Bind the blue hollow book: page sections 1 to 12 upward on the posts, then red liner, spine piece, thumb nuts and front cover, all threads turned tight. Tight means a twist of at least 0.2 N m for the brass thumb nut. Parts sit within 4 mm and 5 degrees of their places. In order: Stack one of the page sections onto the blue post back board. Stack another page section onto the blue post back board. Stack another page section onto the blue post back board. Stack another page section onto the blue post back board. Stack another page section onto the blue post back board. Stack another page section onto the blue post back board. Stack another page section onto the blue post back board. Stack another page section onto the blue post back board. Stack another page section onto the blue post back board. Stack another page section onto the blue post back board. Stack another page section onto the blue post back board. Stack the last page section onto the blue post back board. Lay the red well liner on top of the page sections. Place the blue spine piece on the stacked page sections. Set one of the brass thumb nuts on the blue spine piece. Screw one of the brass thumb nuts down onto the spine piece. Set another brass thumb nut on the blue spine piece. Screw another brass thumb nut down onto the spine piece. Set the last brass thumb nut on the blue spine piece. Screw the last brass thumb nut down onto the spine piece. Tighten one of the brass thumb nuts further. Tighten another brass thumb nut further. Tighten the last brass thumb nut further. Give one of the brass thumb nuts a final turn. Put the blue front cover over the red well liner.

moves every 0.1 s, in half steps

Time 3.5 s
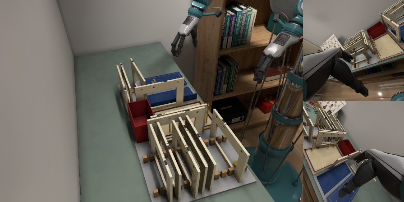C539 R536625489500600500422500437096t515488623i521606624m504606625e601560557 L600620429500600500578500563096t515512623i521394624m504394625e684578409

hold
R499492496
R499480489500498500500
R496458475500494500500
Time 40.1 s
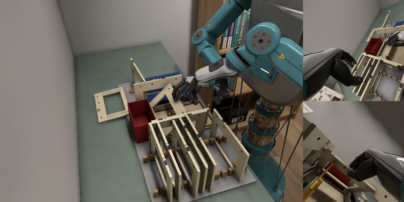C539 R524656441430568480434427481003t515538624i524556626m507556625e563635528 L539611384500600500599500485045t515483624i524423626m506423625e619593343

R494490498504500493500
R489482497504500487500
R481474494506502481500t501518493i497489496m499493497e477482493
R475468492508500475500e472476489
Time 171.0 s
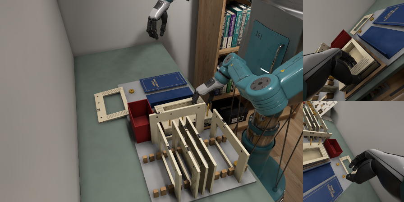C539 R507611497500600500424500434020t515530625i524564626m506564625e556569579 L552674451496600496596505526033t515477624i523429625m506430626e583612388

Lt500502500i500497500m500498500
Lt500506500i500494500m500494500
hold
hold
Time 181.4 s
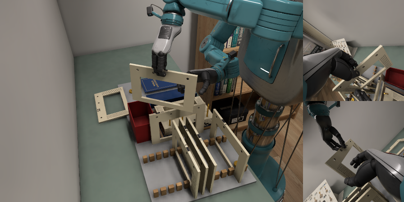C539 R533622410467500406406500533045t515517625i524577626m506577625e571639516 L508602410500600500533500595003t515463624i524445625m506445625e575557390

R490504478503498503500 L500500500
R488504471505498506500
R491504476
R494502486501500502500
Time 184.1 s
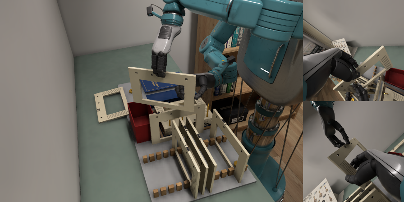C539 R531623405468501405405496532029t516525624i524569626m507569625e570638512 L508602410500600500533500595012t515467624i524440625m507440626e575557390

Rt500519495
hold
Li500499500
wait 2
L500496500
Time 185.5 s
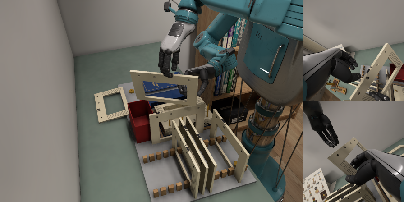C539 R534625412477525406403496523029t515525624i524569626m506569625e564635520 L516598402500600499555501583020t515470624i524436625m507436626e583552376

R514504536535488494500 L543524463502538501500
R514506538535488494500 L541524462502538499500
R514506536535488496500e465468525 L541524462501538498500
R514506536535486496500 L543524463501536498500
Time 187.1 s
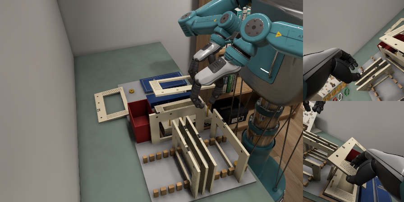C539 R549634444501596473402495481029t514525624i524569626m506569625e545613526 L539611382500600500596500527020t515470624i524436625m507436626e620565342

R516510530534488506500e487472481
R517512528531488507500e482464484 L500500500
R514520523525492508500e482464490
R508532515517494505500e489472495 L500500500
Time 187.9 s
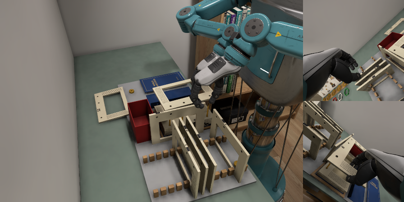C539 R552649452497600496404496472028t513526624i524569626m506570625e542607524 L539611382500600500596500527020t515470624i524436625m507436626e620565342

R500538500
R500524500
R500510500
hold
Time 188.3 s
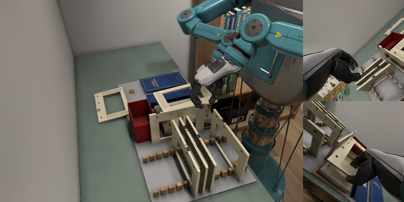C539 R552654452497600495404496472028t513526624i524569626m506570625e543610525 L539611382500600500596500527020t515470624i524436625m507436626e620565342

R500500500
hold
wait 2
R501498498500502500500
R502498499
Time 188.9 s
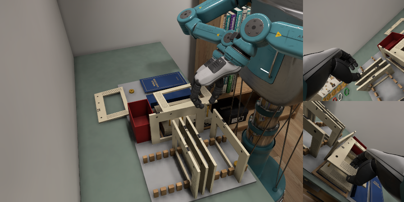C539 R552654451497600496404496473028t513526624i524569626m506570625e543610525 L539611382500600500596500527020t515470624i524436625m507436626e620565342

R502500499499504502500t503519495
R502500499499504502500
R502500499499504502500
hold
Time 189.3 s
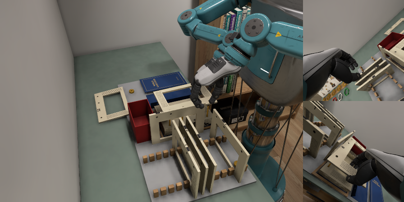C539 R553654451497600495403496475028t513526624i524569626m506570625e544611524 L539611382500600500596500527020t515470624i524436625m507436626e620565342

hold
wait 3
Rt504519495
hold
hold
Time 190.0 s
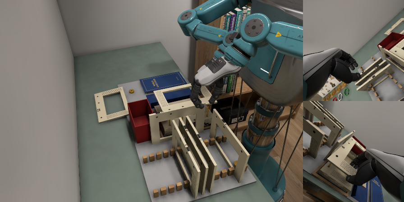C539 R553654451496600495403495476029t514525624i524569626m506570625e544611524 L539611382500600500596500527020t515470624i524436625m507436626e620565342

hold
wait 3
R501500498498502499500
R501504498
R500510500
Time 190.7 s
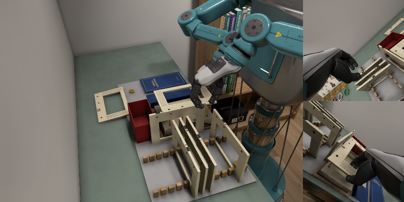C539 R553655451497600495403496477029t514525624i524569626m506570625e544611524 L539611382500600500596500527020t515470624i524436625m507436626e620565342

R500514500
R500514500
R500514500
R500510500
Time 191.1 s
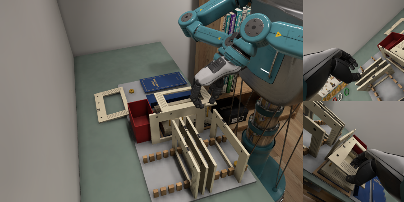C539 R553657451497600495403496477029t515525624i524569626m506569625e545612524 L539611382500600500596500527020t515470624i524436625m507436626e620565342

hold
hold
R500500500
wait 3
R500496500
R500490500
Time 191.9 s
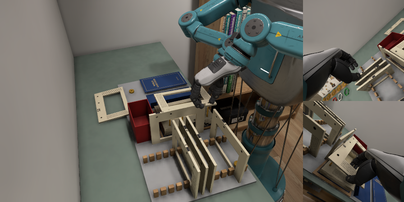C539 R553658451497600495403496477029t515525624i524569626m506569625e545613524 L539611382500600500596500527020t515470624i524436625m507436626e620565342

R500484500
R500480500e493484496
R500482500500498500500e493484496
R500488500
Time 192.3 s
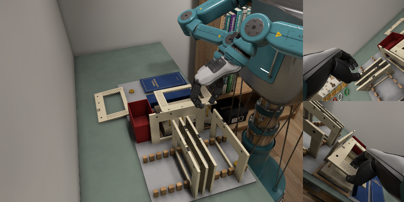C539 R553654451497600495403496476029t515525624i524569626m506569625e544610524 L539611382500600500596500527020t515470624i524436625m507436626e620565342

R500494500499498502500
hold
hold
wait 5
R499500502502498501500
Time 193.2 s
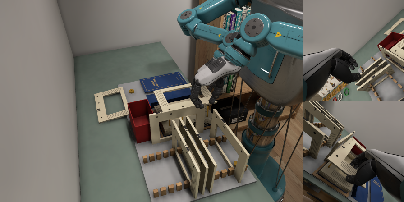C539 R553654451496600494403495475029t515525624i524569626m506569625e543610524 L539611382500600500596500527020t515470624i524436625m507436626e620565342

hold
R498502501
R498502499500498500500
R500504500
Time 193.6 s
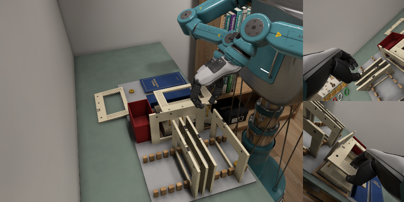C539 R552654451497600496404496474029t515525624i524569626m506569625e543610524 L539611382500600500596500527020t515470624i524436625m507436626e620565342

R500510500
R500516500
R500516500
R502514501
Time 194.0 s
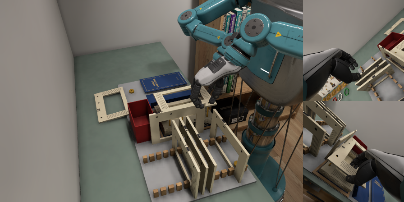C539 R552657451497600496404496473029t515525624i524569626m506569625e544611525 L539611382500600500596500527020t515470624i524436625m507436626e620565342

R502508501
R500504500
hold
hold
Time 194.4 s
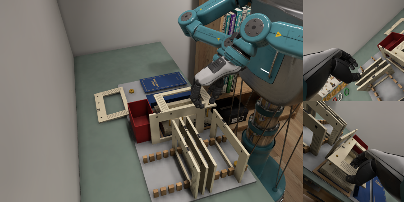C539 R552658451497600496404496473029t515525624i524569626m506569625e544612525 L539611382500600500596500527020t515470624i524436625m507436626e620565342

hold
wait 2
R500508500 L499502504500504500500t500499500m500502499
R500520500 L495506509500512500500t501493498i499502499m500504498
R500538500 L490512518501522498500t500499500i499500500m500502499
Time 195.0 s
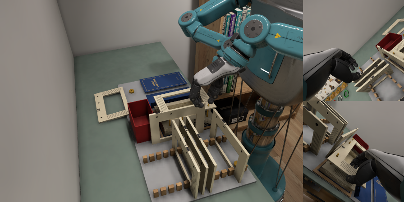C539 R552661451497600496404496473029t515525624i524569626m506569625e545613525 L538612383500600500598500522015t516467623i524437625m507439624e619565342

R500550500t502514497i499491498m500494498 L489516524501530498500t500493498i499503499m500503499
R499552502t501505499i500497499m500498499e510516503 L487520528501536498500t501489497i499505499m499505498
R500546500t500499500i500501500m500501500 L487520529501538498500t501485495i499507498m499507497
R500528500t500499500i500501500m500501500 L484520531501538498500i500505499
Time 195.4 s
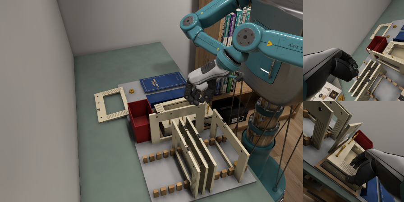C539 R552672451497600496404496473032t515524624i524570626m506571625e547616526 L535616389502600499600498495000t516455620i522442623m506444622e617567343

R502512501t500498500i500502500m500502500 L484520531501538498500t499512504i501496502m501494503
R500504500t500498500i500502500m500502500 L484520531500538500500
R500502500t500495500i500506500m500505500 L487520529500538500500t499513504
Rt500494500i500506500m500505500 L487520529501538498500
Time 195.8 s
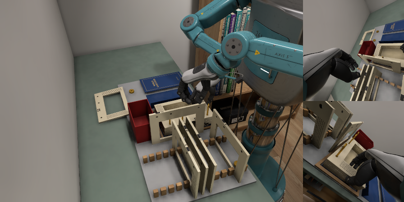C539 R552673451496600495404495473039t514520624i524574626m506574625e547617526 L532620396503600499595497468016t515468624i523438625m507438625e613569344

L487520529501538498500e476508511
R500498500i500501499 L484520531500538500500e470506516
R500492500t501499500 L484520531500538500500
R500478500 L486520531501538498500
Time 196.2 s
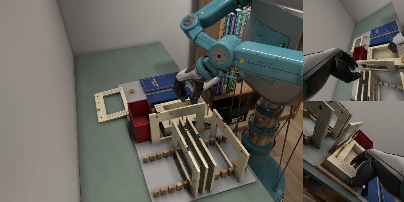C539 R552671451497600495404495473045t515517624i524577625m506577625e547616526 L529624402503600498582496442016t515469624i523438625m507437625e607571347

R500458500 L487522529499538498500
R500432500 L485520529498538499500
R500412500e476464489 L486520531498538499500
R500400500e476456484 L486520531498538499500
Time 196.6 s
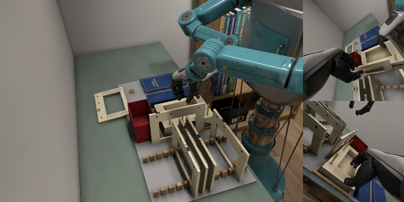C539 R552659451496600495404495473045t515517624i524577625m506577625e544612525 L527628408504600496565495424016t515469624i523438625m507437625e599575352

R500396500e476450482 L486520531498538499500
R498398501e472426483 L486520531500538500500
R491408508502498501500e467402492 L487522529498536499500
R476428524502494499500e470396531 L487524528498534499500
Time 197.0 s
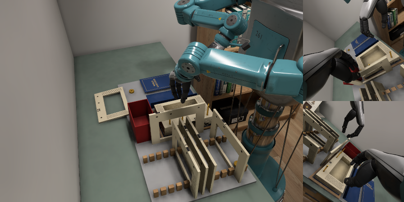C539 R551635452496600495404495472045t515517624i524577625m506577625e538596523 L523633415503600494539493408016t515469624i523438625m507437625e591580359

R458450542502488499500e483420570 L489530524498530499500
R441462555502484499500e498450604 L493538517500520500500
R432464565502482499500e511464622 L497544510500510500500
R429464568502480499500e523476624 L499538504
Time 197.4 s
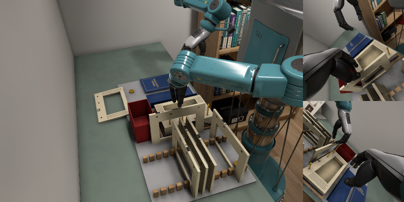C539 R539627465498600497408497461045t515517624i524577625m506577625e537583542 L522641418502600493527493404016t515469624i523438625m507437625e587584365

R428464570502480499500e533484617 L500526500
R428464572502480499500e541482611 L500512500
R428464572502480499500
R428464570502480499500
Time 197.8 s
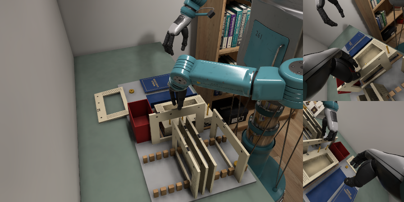C539 R524619480499600498415499447045t515517624i524577625m506577625e546579565 L522644418502600493527493404016t515469624i523438625m507437625e587586365

R427464568502480499500
R430464566502482501500
R437468562502482501500
R452476548502486501500
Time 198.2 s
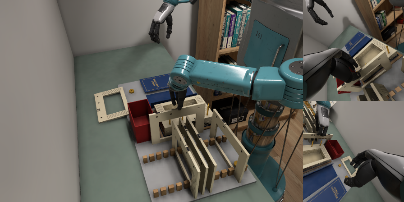C539 R510612494500600499423500436045t515517624i524577625m506577625e553577576 L522644418502600493527493404016t515469624i523438625m507437625e587586365

R468484530502492501500
R485492514500496500500
hold
hold
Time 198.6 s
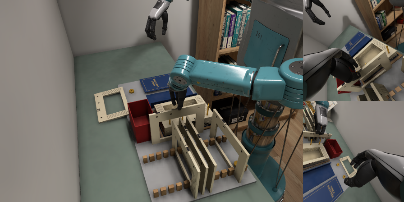C539 R507611497500600499425500434045t515517624i524577625m506577625e555576578 L522644418502600493527493404016t515469624i523438625m507437625e587586365

hold
L498506499
L498510499
L500514500498502501500
L501516498
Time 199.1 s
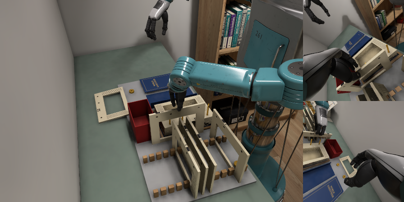C539 R507611497500600500425500434045t515517624i524577625m506577625e555576578 L522645418502600493526492404016t515469624i523438625m507437625e587587365

L501518498
L500516500t500497500i500503500m500503500
L500514500t500495500i500505500m500505500
L500512500t500495500i500505500m500506500
